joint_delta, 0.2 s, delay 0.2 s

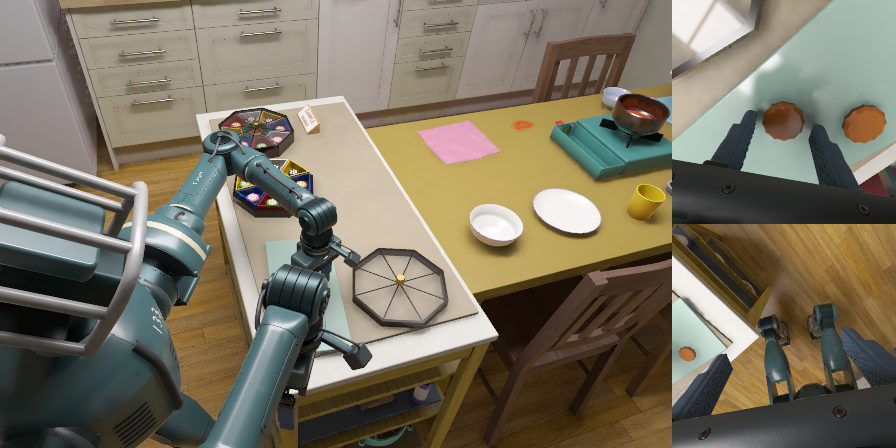R joints 125 11 -87 92 -55 98 -97, 352 21 254, 0 0 -100, 0 -100 0, 110. L joints 69 93 -66 130 93 -92 6, 307 373 43, 0 0 -100, -52 -85 0, 53. Torso joints 258. Base. Camera 438 -337 937, -10 71 -70, 98 18 5

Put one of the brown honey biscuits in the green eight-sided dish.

R500500500501499499500500 L490503492502490517498500 B500500500
